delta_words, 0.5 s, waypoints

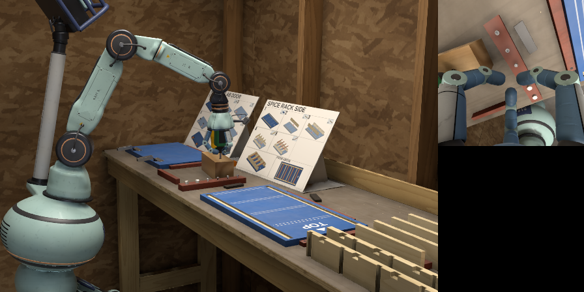R 11 437 2081, 4 100 1, -52 3 -85, 19, tips 0 -18 132, 15 9 133, -15 9 133. Base. Camera 548, 0 19 98, 100 0 0

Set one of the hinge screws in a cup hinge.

R right 55 down 57 away 26 tipnear 1 tipleft 2 open 1t500500500i500500500m500500500
